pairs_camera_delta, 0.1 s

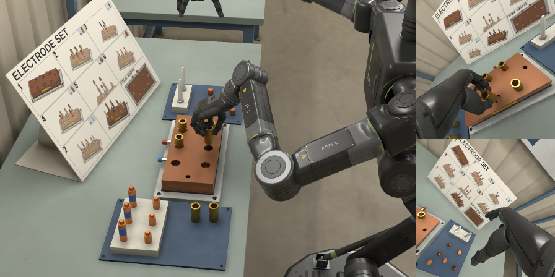R -21 -372 1871, 0 78 62, -99 -6 8, 96, tips 15 -12 123, 24 105 124, 6 106 125, -10 40 66, -22 39 59. L 2 -22 1769, -2 78 62, 99 8 -7, 17, tips 15 -30 124, 24 -61 126, 6 -62 125, -10 -42 56, -22 -42 51. Base. Camera 1192, 0 -78 -62

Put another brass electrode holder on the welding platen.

R: position x=+0 y=+0 z=+0 thumb thumb_x=+0 thumb_y=+0 thumb_z=+0 index index_x=+0 index_y=+0 index_z=+0 middle middle_x=-1 middle_y=+0 middle_z=+0 ring ring_x=+0 ring_y=+0 ring_z=+1 little little_x=+0 little_y=+0 little_z=+0 | L: position x=+0 y=+6 z=+8 rotation rx=+0.3 ry=-0.1 rz=+0.2 grip=-15 thumb thumb_x=+1 thumb_y=-17 thumb_z=-5 index index_x=-2 index_y=+9 index_z=-3 middle middle_x=+0 middle_y=+7 middle_z=-3 ring ring_x=+0 ring_y=+0 ring_z=+0 little little_x=+0 little_y=+0 little_z=+0 | base forward=+0 left=+0 turn_left=+0.0
